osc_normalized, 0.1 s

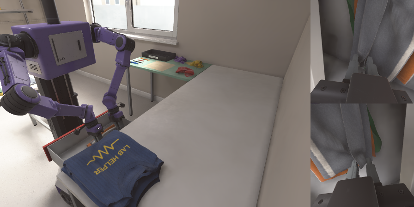R 357 -114 710, 36 -4 -93, 93 -12 36, 22. L 377 49 712, 36 -5 -93, -93 12 -36, 21. Base. Camera 982 -617 1416, -41 76 -50, 88 48 0

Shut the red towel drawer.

[0.014, -0.001, -0.001, -0.007, -0.029, 0.000, 0.54, 0.019, -0.003, -0.001, 0.002, -0.023, 0.000, 0.54, 0.000, 0.000, 0.000]
